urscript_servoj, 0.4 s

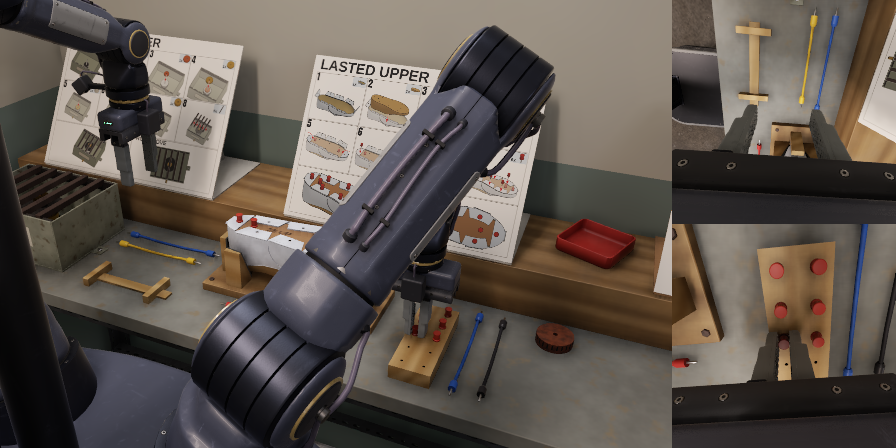R joints 12 43 11 101 -43 43 29, 474 -224 38, 0 0 -100, 1 -100 0, 11. L joints 1 25 -5 91 -20 64 -85, 485 288 200, 0 0 -100, 100 1 0, 54. Torso joints 523. Base. Camera -352 -447 689, 80 35 -49, 40 -91 1
servoj([0.2074, 0.7554, 0.1974, 1.7663, -0.7472, 0.7574, 0.5124]) # right
rq_move(230) # right
servoj([0.0122, 0.4386, -0.0792, 1.5828, -0.3540, 1.1169, -1.4888]) # left
rq_move(129) # left
set_torso([0.523])
set_base([0.000, 0.000, 0.0000])

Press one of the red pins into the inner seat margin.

servoj([0.2046, 0.7185, 0.2130, 1.7681, -0.7237, 0.7929, 0.4967]) # right
rq_move(255) # right
